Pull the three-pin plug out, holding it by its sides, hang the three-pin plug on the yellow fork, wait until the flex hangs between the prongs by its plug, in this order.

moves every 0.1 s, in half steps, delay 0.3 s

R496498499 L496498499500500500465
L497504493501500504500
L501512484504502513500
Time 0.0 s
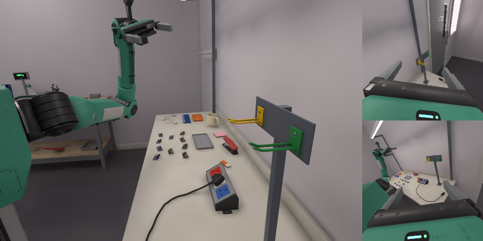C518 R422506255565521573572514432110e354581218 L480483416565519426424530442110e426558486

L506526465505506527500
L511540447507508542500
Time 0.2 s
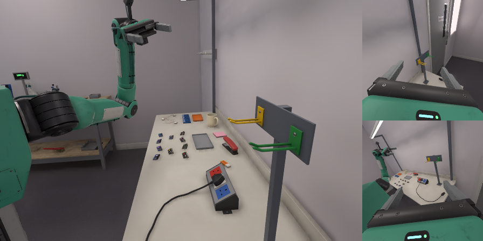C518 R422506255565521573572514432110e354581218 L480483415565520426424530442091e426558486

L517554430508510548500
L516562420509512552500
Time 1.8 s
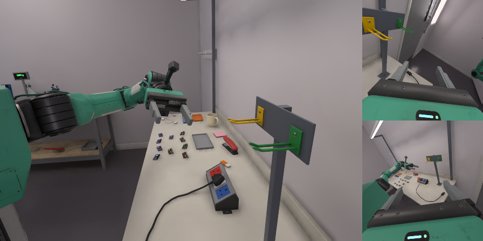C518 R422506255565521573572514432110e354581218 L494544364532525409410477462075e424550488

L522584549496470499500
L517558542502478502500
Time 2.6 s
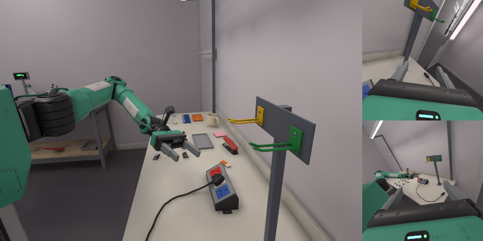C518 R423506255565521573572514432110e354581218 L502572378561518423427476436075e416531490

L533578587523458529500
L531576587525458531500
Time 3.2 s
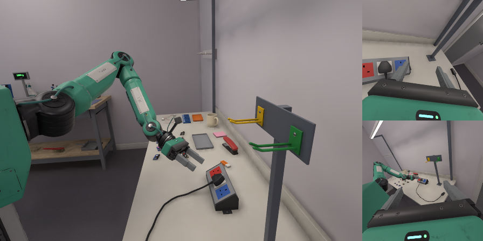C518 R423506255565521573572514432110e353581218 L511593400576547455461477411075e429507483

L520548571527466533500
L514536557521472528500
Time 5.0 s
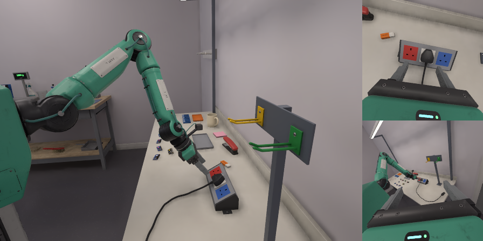C518 R422506255565521573572514432110e353581218 L518611423560580503506500400075e454489461

L537538484
L537540486
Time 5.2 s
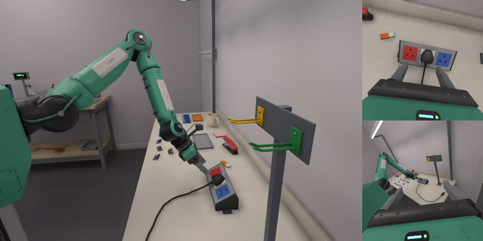C518 R422506255565521573572514432110e353581218 L519612423560580503506500400075e455490461

L530536493500502498500
L519526497
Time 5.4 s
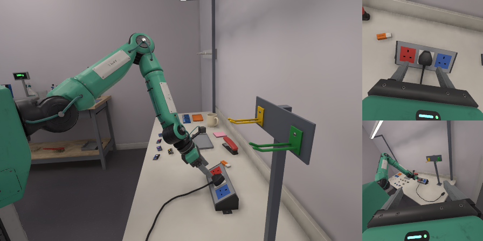C518 R422506255565521573572514432110e353581218 L522615422560580503505500400075e458493461

L510518500
L508510501
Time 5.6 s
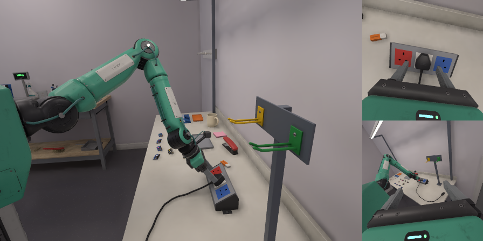C518 R423506255565521573572514432110e353581218 L527619420559580503505500400075e462499461

L504508501
L502502500
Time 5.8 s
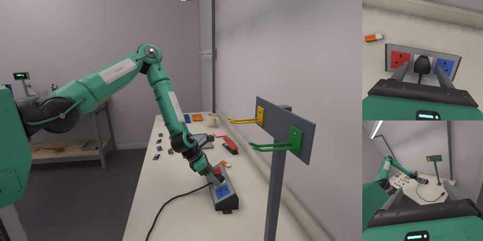C518 R423506255565521573572514432110e353581218 L530623420560580502504500400075e464503461

hold
hold
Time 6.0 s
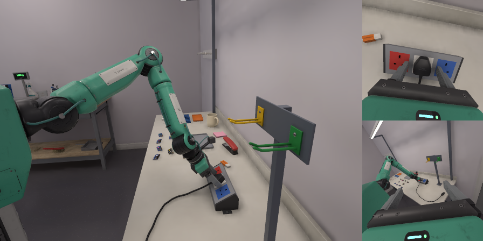C518 R422506255565521573572514432110e353581218 L531624420560580502504500400075e464505461

L496498499500500500460
L498498500500500500460
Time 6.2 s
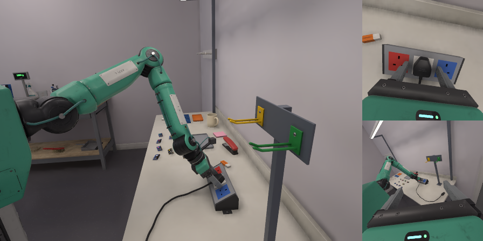C518 R422506255565521573572514432110e353581218 L531625420560580502504500400075e465506462

L498498500500500500460
L498496500500500500490
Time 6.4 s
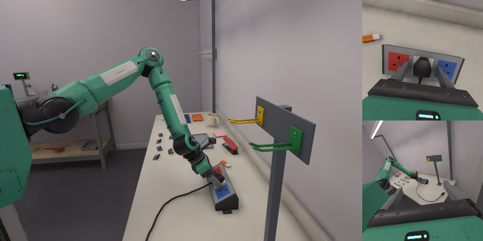C518 R423506255565521573572514432110e353581218 L531625420560580502504500400075e465505462

L498496500500500500490
L498496500500500500490
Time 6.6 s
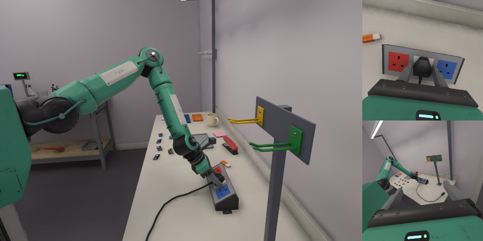C518 R422506255565521573572514432110e353581218 L531625420560580503504500400049e465506461

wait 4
L492488499
L488480500
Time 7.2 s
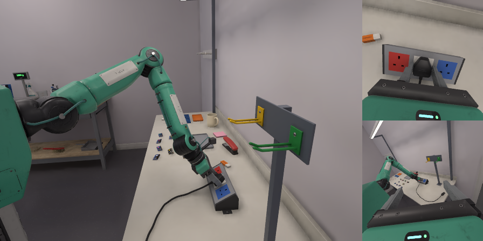C518 R422506255565521573572514432110e353581218 L531625420560580503504500400048e465505461

L482472499
L476462498
L470450499
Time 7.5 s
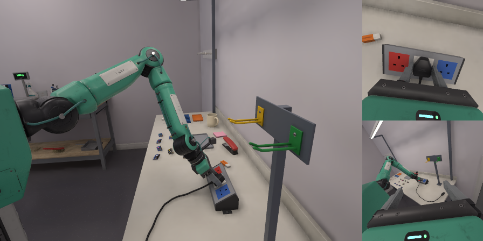C518 R423506255565521573572514432110e353581218 L531625420560580503504500400048e465505461

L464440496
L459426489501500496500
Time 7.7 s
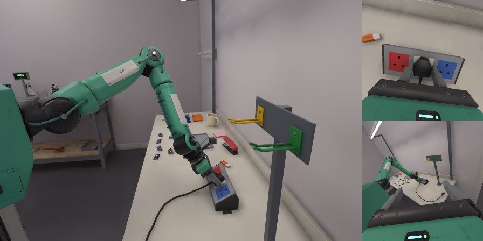C518 R424506255565521573572514432110e353581218 L531625420559581502504500400048e464504461

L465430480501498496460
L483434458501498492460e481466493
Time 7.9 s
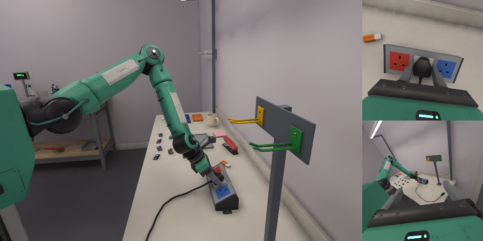C518 R423506255565521573572514432110e353581218 L529621420559580503504500400050e462498460

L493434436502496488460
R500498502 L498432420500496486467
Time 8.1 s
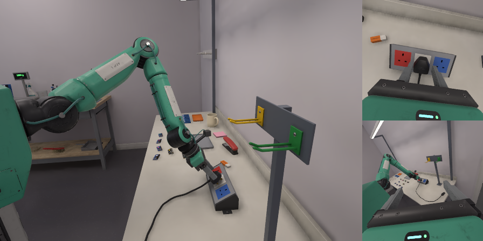C518 R421505255565520573572514432110e353581218 L524612418561579503504500400050e459491459

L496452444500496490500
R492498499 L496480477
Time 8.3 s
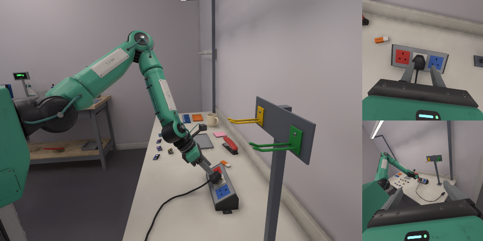C518 R422506255565521573572514432110e353581218 L523608415562578504505501400033e458490459

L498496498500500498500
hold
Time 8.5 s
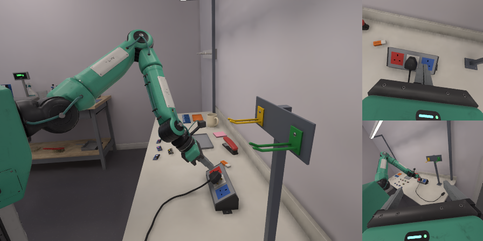C518 R423506255565521573572514432110e354581218 L523601407566575505507501400000e458489458

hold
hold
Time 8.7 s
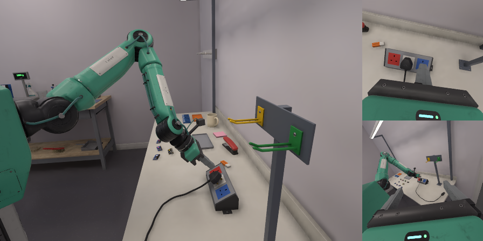C518 R422506255565521573572514432110e354581218 L523598404567574506508501400000e458490458

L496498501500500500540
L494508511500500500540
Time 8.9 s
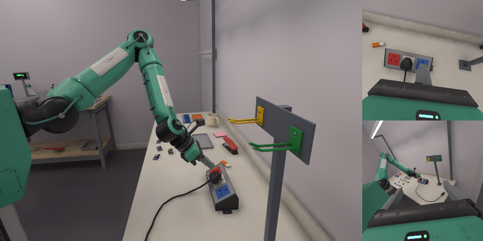C518 R422506255565521573572514432110e354581218 L523599404568573506508501400000e458490458

L494520523500502502540
L492532535500502502540
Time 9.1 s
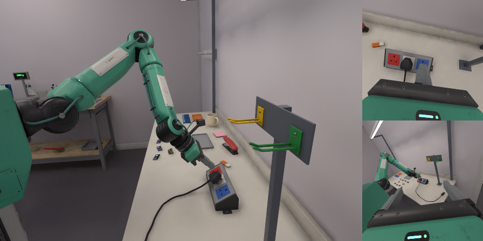C518 R423506255565521573572514432110e354581218 L523599404568573506507501400000e459490458

L490538543500502502526
L490544547500502502500
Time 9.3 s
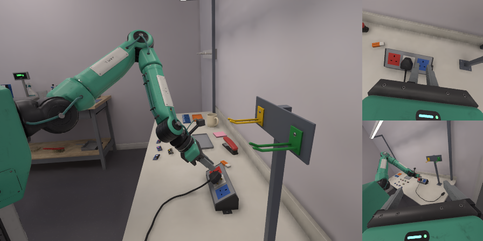C518 R422506255565521573572514432110e354581218 L523599405567574506507501400030e458490458

L490544547499504504500
L497542540
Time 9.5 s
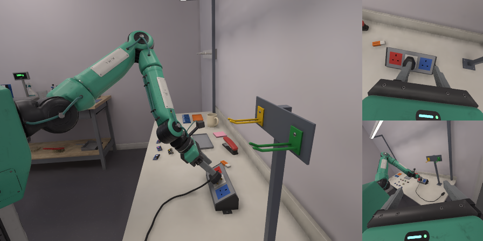C518 R422506255565521573572514432110e354581218 L522603408567574505507501400069e458491459

L505540529
L515540517500500500500
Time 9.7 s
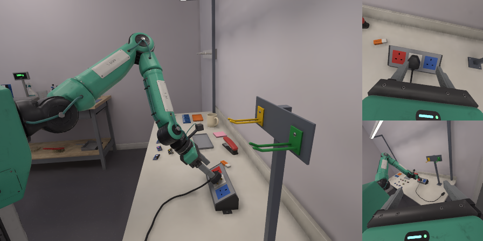C518 R422506255565521573572514432110e354581218 L522607413566575504506501400074e458492460

L523538508
L524532502
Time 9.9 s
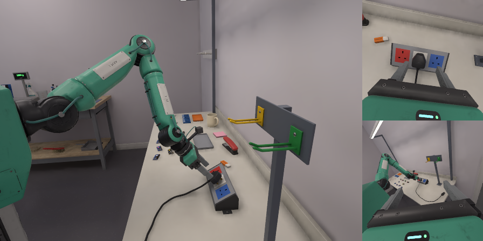C518 R422506255565521573572514432110e354581218 L521612417565576503504500400074e458494461

L520524502
L514516500
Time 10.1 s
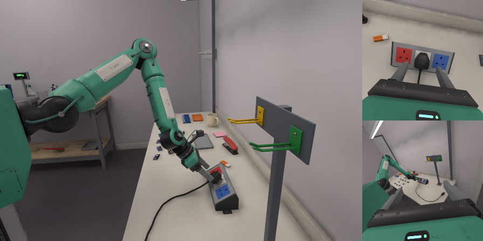C518 R422506255565521573572514432110e354581218 L523617419565576503504500400074e460498462

L510512500
hold
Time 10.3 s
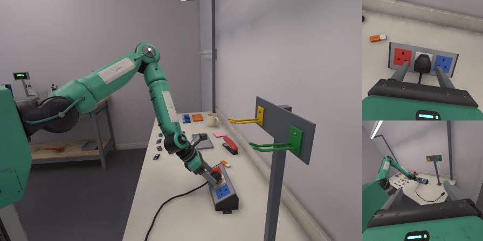C518 R423506255565521573572514432110e354581218 L526621420565576503504500400074e462502463

hold
hold
